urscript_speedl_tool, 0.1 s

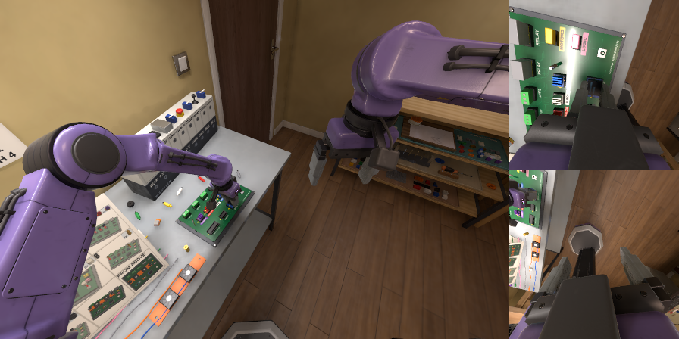R 171 303 260, 0 100 0, 100 0 5, 94. L -88 639 425, 12 99 11, 86 -5 -51, 25. Base. Camera 1544, 0 74 68, 100 0 0

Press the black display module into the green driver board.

speedl(in_tool([0.000, 0.000, 0.000, 0.00, 0.00, 0.00]), a=5) # right
rq_move(0) # right
speedl(in_tool([0.000, 0.000, 0.000, 0.00, 0.00, 0.00]), a=5) # left
rq_move(147) # left
set_base([0.000, 0.000, 0.00])
